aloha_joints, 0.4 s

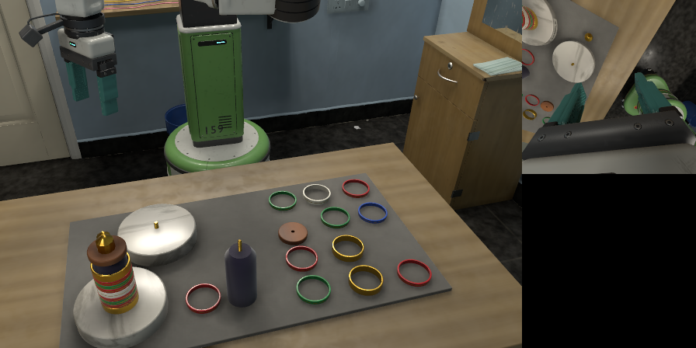R joints -16 74 95 132 109 95 -64, 641 -290 266, 5 -7 -100, -79 -62 0, 78. Torso joints 539. Base. Camera 1478 -161 669, -79 17 -58, 21 98 -1
[-0.281, 1.294, 1.659, 2.307, 1.907, 1.651, -1.111, 0.83, 0.539, 0.000, 0.000, 0.000]

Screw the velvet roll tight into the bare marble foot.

[-0.431, 1.254, 1.671, 2.178, 1.945, 1.656, -1.301, 0.83, 0.539, 0.000, 0.000, 0.000]
